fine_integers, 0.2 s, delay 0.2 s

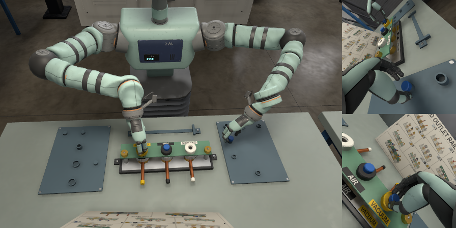R 543 -83 95, 0 0 -100, 99 14 0, 15, tips 13 24 105, 21 51 106, 5 52 105. L 480 256 42, -1 0 -100, -43 90 0, 36, tips 13 -15 105, 20 -63 105, 6 -64 105. Base. Camera 988 -31 771, -65 7 -75, 7 100 2
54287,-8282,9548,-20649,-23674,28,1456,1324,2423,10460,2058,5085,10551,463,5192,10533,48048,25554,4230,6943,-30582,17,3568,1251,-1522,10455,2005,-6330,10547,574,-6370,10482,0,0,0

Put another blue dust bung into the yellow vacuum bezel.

54377,-8269,8971,-20641,-23670,12,55,1222,3710,10060,1906,4427,10347,463,4474,10128,48026,25639,3319,6957,-30605,20,3588,1263,-1548,10457,2002,-6303,10544,577,-6376,10478,2,-1,-2
